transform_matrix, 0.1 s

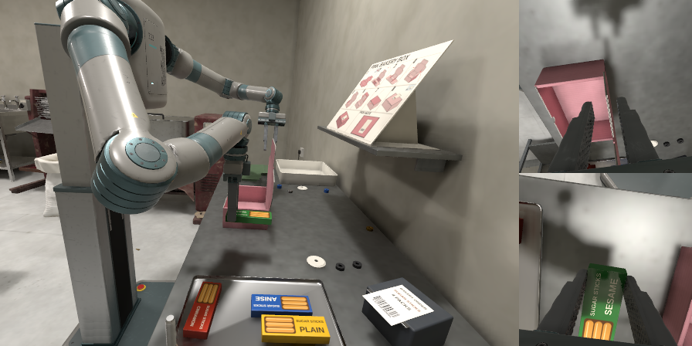R 397 -217 134, 0 -1 -100, 5 100 -1, 47. L 543 238 248, -4 -42 -91, 100 -6 -2, 30. Base. Camera 418 -889 461, 7 96 -28, 100 -6 6
right matrix: -0.999 0.054 -0.003 0.397 0.054 0.999 -0.008 -0.217 0.003 -0.008 -1.000 0.134; gripper: 0.047
left matrix: 0.047 0.998 -0.043 0.543 0.906 -0.061 -0.419 0.238 -0.421 -0.019 -0.907 0.248; gripper: 0.030
base: 0.000 0.000 0.000

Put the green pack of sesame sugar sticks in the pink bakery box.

right matrix: -0.999 0.052 -0.004 0.387 0.052 0.999 -0.005 -0.151 0.004 -0.005 -1.000 0.133; gripper: 0.042
